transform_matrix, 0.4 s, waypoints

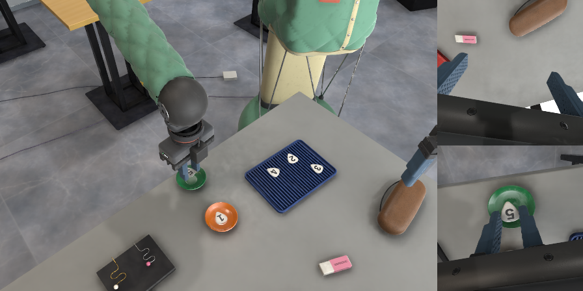R 705 -522 44, 0 0 -100, -64 77 0, 25. L 890 -123 238, 0 0 -100, 0 100 0, 110. Camera 1151 -513 670, -63 8 -77, 11 99 1
right matrix: -0.765 -0.644 0.000 0.705 -0.644 0.765 0.003 -0.522 -0.002 0.002 -1.000 0.044; gripper: 0.025
left matrix: -1.000 0.000 -0.001 0.890 0.000 1.000 0.002 -0.123 0.001 0.002 -1.000 0.238; gripper: 0.110

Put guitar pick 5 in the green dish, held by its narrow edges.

right matrix: -0.765 -0.644 -0.002 0.706 -0.644 0.765 0.004 -0.520 -0.001 0.004 -1.000 0.044; gripper: 0.000
left matrix: -1.000 -0.001 -0.001 0.890 -0.001 1.000 0.001 -0.124 0.001 0.001 -1.000 0.238
